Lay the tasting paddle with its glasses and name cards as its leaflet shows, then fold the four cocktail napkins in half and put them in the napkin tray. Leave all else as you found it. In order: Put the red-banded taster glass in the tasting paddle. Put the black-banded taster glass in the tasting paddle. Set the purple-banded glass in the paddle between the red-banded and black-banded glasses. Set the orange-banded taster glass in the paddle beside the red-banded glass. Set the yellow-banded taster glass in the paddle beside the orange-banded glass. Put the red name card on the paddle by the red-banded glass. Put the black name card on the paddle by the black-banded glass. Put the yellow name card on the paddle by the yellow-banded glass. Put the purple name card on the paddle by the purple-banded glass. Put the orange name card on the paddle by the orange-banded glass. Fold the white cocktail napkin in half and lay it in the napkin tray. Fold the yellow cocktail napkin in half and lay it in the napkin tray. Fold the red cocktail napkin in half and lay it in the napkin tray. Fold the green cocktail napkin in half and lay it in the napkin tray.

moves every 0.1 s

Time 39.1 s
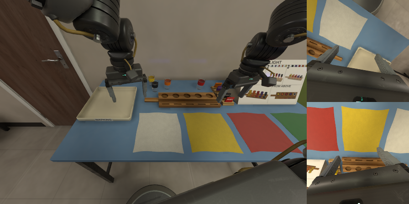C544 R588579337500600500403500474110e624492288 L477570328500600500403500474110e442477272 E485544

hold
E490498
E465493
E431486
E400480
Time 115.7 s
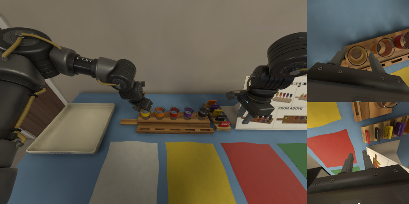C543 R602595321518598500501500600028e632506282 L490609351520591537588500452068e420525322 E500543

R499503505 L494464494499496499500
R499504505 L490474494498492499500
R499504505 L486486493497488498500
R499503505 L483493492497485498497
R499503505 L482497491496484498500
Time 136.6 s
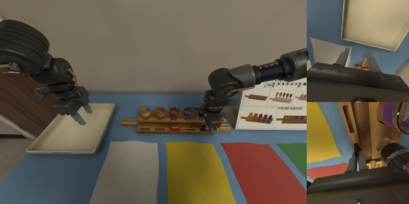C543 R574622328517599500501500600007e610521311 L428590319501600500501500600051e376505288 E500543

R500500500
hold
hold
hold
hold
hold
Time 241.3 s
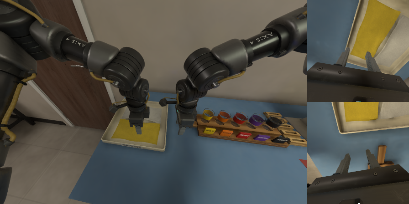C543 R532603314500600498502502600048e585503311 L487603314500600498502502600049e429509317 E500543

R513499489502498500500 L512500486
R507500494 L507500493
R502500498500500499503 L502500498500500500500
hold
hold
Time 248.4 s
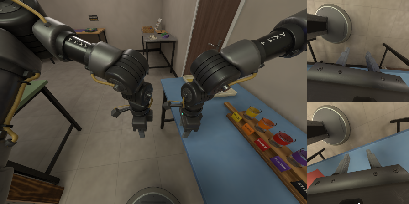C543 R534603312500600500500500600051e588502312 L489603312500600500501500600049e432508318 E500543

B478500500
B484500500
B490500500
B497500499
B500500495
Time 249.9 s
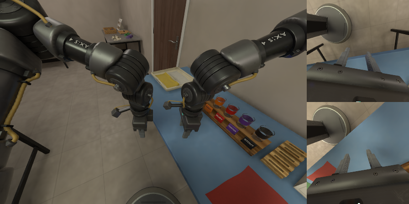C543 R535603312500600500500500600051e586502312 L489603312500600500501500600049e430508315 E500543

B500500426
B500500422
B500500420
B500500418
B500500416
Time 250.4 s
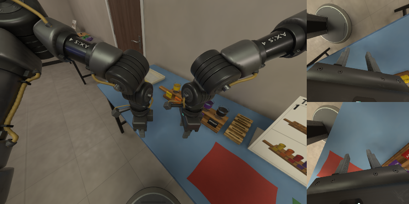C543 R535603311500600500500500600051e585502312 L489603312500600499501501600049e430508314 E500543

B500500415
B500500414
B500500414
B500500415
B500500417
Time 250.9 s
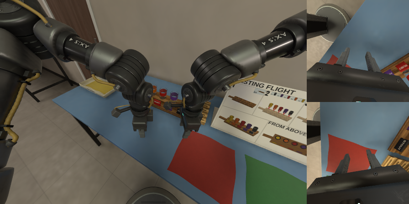C543 R535603311500600500500500600051e585502312 L489603312500600499501501600049e430508314 E500543

B500500420
B500500423
B500500426
B500500431
B500500435
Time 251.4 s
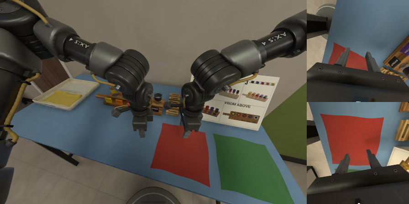C543 R535603311500600500500500600051e586502312 L489603312500600499501501600049e430508315 E500543

B500500441
B500500448
B500500453
B500500460
B500500467
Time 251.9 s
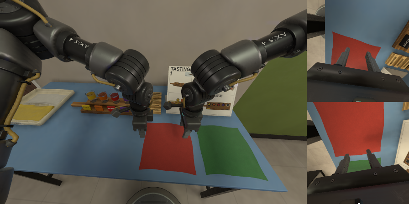C543 R535603311500600500500500600051e587502311 L489603312500600499501501600049e431508316 E500543

R499499500 B500500474
L499500500 B500500482
B500500489
R498500500 L498500500
hold
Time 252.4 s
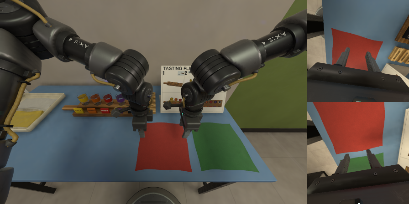C543 R534603312500600500500500600051e588502310 L489603312500600500501500600049e432508317 E500543

hold
hold
R501500500
hold
hold
hold
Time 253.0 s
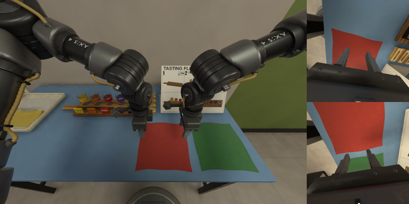C543 R534603312500600500500500600051e588502310 L489603312500600500501500600049e432508316 E500543

R501507499 L501507500
R502516499 L502516499
R502525499 L503525499
R503530499 L503530500
R503533498 L503533499
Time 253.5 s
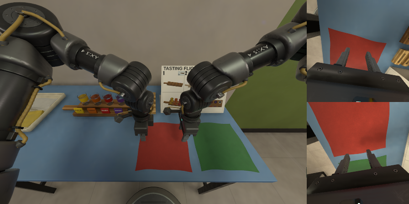C543 R535610311500600500500500600051e587509315 L490610311500600499500501600049e435515320 E500543

R503532498 L503533499
R502532498e494525513 L502532499501499500500
R501532499e494525512 L501531499
R500525499e494519509 L500525500
R500516500 L500517500
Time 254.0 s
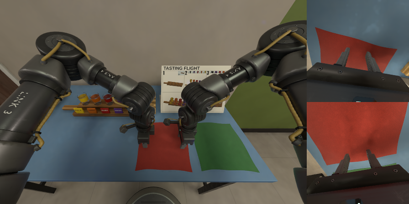C543 R536628310500600500500500600051e584522321 L491628311500600500500500600049e440528325 E500543

R500507500 L500508500
hold
hold
hold
R500500500
R500502500 L500501499
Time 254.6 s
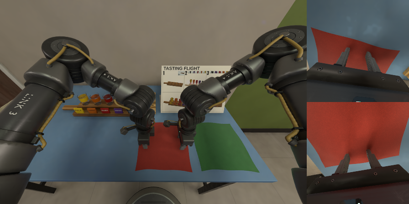C543 R536630310500600500500500600051e584524322 L491630311500600500500500600049e440530325 E500543

R500504500500499501500 L501503499500501500500
R500505500 L501504499
R500504500 L500504500
R500503500500500500497 L500503500
R500503500500500500509 L500503500
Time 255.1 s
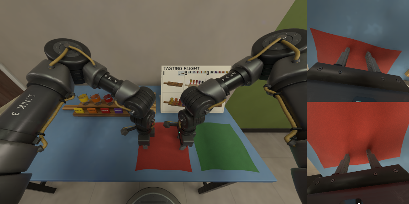C543 R536632311499600500499500600051e584525322 L491632311500600500501500600049e441531326 E500543

hold
R500502500
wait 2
R500502500500500500504 L500502500500500500497
hold
L500502500500500500497
R500502501500500500490
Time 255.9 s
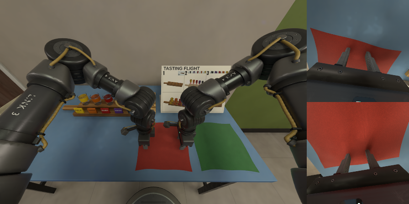C543 R536631310500600500499500600045e584525323 L491631311500600500501500600046e441531326 E500543

R500502501500500500495 L500503501500500500494
hold
L500502501
hold
R500502500500501500496 L500502500500500500494
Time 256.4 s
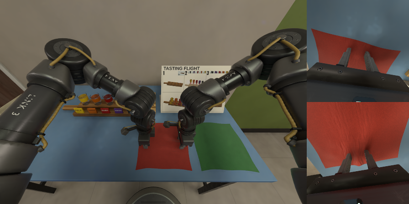C543 R536631311500600500499500600040e584525322 L491631311500600500501500600041e441531326 E500543

hold
R500503500500500500500
L500503501
R500502500500500500494 L500503501500500500495
hold
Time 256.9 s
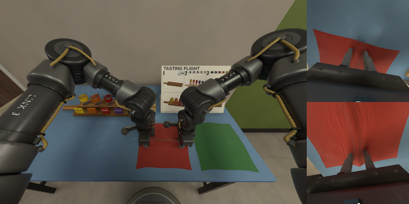C543 R536631311500600500500500600032e584525323 L491632311500600500501500600032e441531326 E500543

L499502501
hold
R500502501500500500495 L500502501500499500495
hold
L500503500500500500500
hold
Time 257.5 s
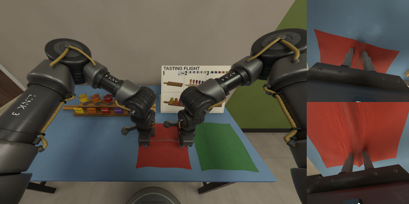C543 R536631311500600500500500600027e584525323 L491632311500600500500500600028e441531326 E500543

R500503501500500500495 L500502501500500500494
hold
hold
R500502500 L499503501
R500502500500500500494 L499503501500500500495
hold
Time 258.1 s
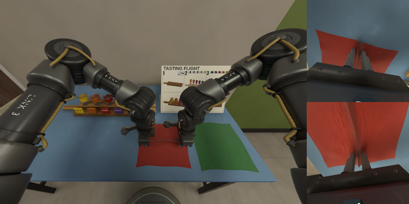C543 R536631311500600500500500600019e584525323 L491632311500600500501500600019e441531326 E500543

L500502501
R500503501
R500502501500500500494 L500502500500500500494
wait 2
L499503501
R500503500500500500496 L499503501500500500496
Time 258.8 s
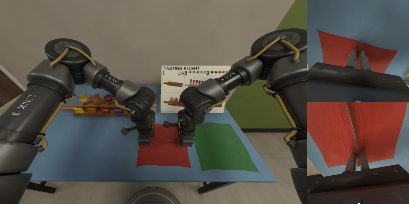C543 R536631311500600500500500600013e584525323 L491632311500600500501500600014e441531326 E500543

hold
R500502501 L500502501
hold
R501502501500500500497 L500502501500500500497
R501502500500500500497
L500503500
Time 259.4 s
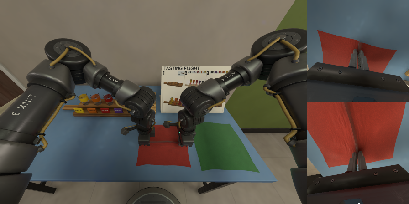C543 R536631311500600500500500600005e584525323 L491631311500600500501500600006e441531326 E500543

hold
R500503500500500500495 L499502500
hold
hold
R500502501 L500503500
hold
hold
hold
L500502500
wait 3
L500503500
hold
R500503501
L500502500
hold
R500502501 L500503500
hold
hold
L500502500
hold
hold
L500503500
hold
hold
R500503501 L500502500
hold
hold
R500502501 L500503500
hold
hold
L500502500
hold
hold
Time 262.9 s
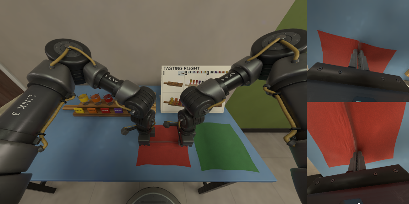C543 R536631311500600500500500600002e584526323 L491631311500600500501500600006e441531326 E500543

L500503500
hold
hold
R500503501 L500502500
hold
hold
R500502501 L500503500
hold
hold
L500502500
hold
hold
L500503500
hold
hold
R500503501 L500502500
hold
hold
R500502501 L500503500
hold
hold
L500502500
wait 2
R500496500 L500496500
R500489500 L500488500
R500479500 L499479500500499500495
R500473500 L499473499
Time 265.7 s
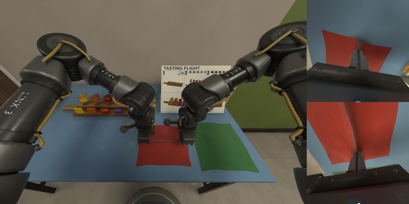C543 R536625310500600500500500600002e585522321 L491626311500600500500500600004e440528324 E500543

R500471500 L500470500
R500471499 L500471500
R501471500 L500471500
R501471500500501500500e506475485 L500471500
R500472500e506476485 L500471500
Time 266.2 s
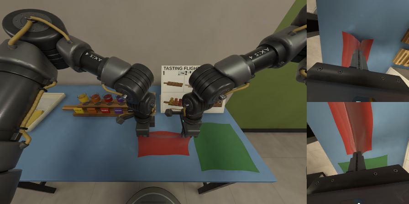C543 R536610310500600500500500600002e588509314 L491610311500600500500500600002e436516320 E500543

R499472500e505478485 L500471500
R499472500e505480486 L499472501
R497474501e503482487 L497474502
R492479501500501500500 L492479503
R486484502 L486484504499501500500e481488492
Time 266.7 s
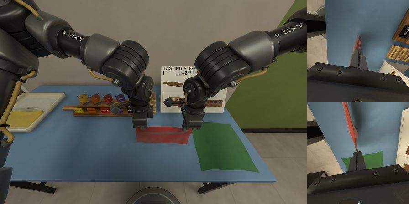C543 R534597311500600500501500600002e590499307 L489597312500600500500500600002e431507316 E500543

R479489503500502500500 L479490506499502500500e477491493
R474493504500503500500 L474494507500503500500
R472496505500503500500 L472496508500503500500
R472497505500503500500 L472497508500503500500
R472497505500503500500 L472497508500503501500
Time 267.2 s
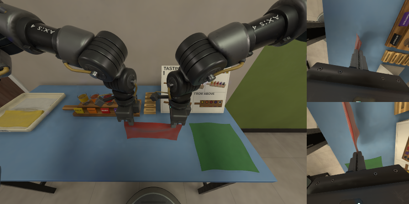C543 R522594313500600500505500600002e579497308 L477594315500600499505501600002e418505312 E500543

R471496504500503500500 L472497508500503501500
R471496504500502500500 L472496508500503500500
R472496504500502501500e474498499 L472496508
R472497505500503501500 L472497508500502500500
R472496505500503500500 L473497508500503501500
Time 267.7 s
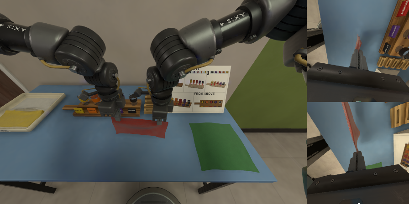C543 R506592315500600500511500599002e565497309 L461592320500600499510501600002e404505308 E500543

R474497504500503500500 L475497507501503501500e479499490
R478497503 L478497506501502500500e482498489
R483498502 L483498505500502500500e487497491
R488498502501501500500 L488498504e492496493
R494499501 L494499502e496496495
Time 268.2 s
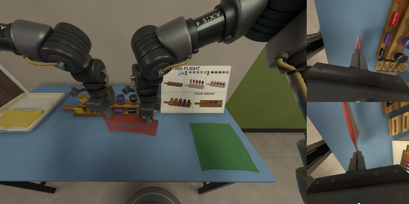C543 R496591317500600500513500599002e555497308 L452591323500600499513501599002e396505304 E500543

R498500500500501501500
hold
hold
hold
hold
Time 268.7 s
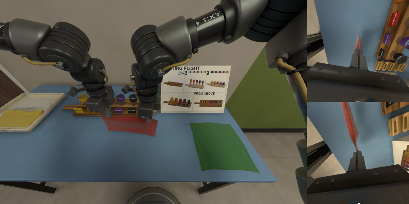C543 R496591317499600500514500599002e555497308 L452591323500600500513500599002e396504303 E500543

hold
hold
hold
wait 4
B500500501
B500500506
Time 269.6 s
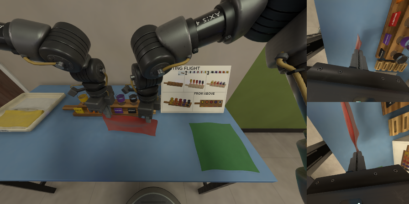C543 R496591317499600500514500599002e555497308 L452591323500600500513501599002e396504303 E500543

B500500513
R500499500 B500500521
R499499500 B500500529
L499499499 B500500536
B500500542
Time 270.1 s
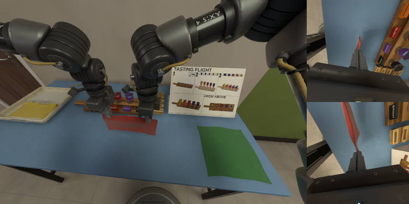C543 R496591317499600500514500599002e556497308 L451591323500600500513500599002e397504304 E500543

L499500500 B500500549
L499500500 B500500555
R499500500 B500500560
B500500565
R499500499 B500500570
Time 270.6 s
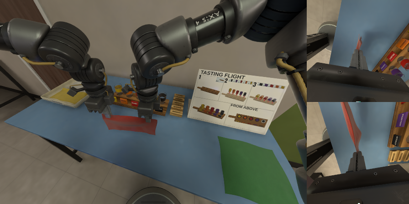C543 R496591317499600500514500599002e557497307 L451591323500600499513501599002e398504305 E500543

L500500499 B500500575
B500500577
B500500580
R500500500500499500500 B500500583
B500500585
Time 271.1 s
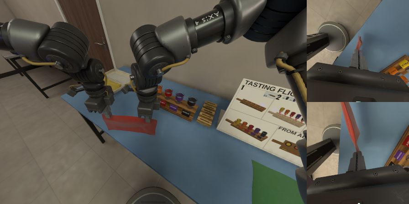C543 R496591317499600500513500599002e557497306 L451591322500600499513501599002e398504306 E500543

B500500586
B500500585
B500500586
B500500585
B500500582
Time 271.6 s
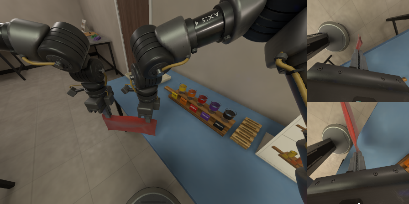C543 R496591317499600500513500599002e557497307 L451591323500600500513501599002e398504306 E500543

B500500580
B500500577
B500500574
B500500568
B500500564
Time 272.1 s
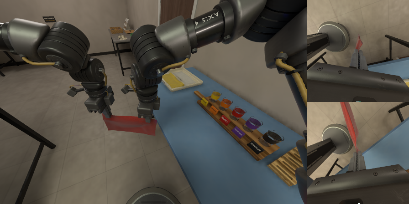C543 R496591317499600500513500599002e557497307 L451591323500600500513500599002e397504305 E500543

B500500557
B500500552
B500500547
R501500500 B500500540
B500500533
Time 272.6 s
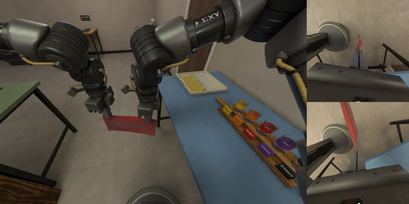C543 R496591317499600500513500599002e555497308 L451591323500600500513500599002e395504303 E500543

B500500525
B500500518
R502499500500501500500 L502500501 B500500511
hold
B504500500
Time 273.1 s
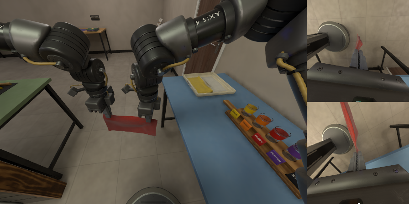C543 R496591317499600500514500599002e555497308 L452591323500600500513500599002e396504303 E500543

B510500500
R500501501 B517500500
B524500499
B530500499
B536500500
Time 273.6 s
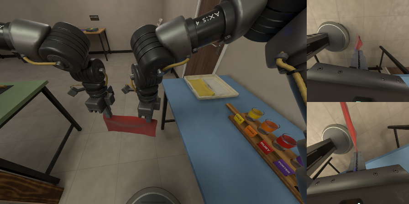C543 R496591317499600500514500599002e555497307 L451591323500600500513500599002e396504301 E500543

B542500500
B547500500
B552500500
B557500500
B561500499
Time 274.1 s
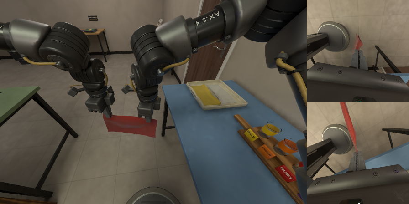C543 R496591317499600500514500599002e555497309 L451591323500600500513500599002e396504303 E500543

B564500499
B568500500
B571500500
B573500500
L500500501 B573500500
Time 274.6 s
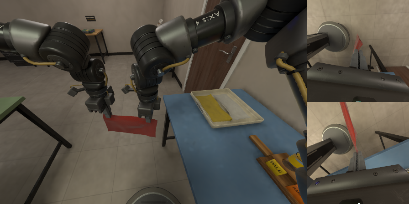C543 R496591317499600500514500599002e555497304 L451591323500600500513500599002e396504299 E500543

B575500500
B574500499
B575500499
B574500500
B572500500
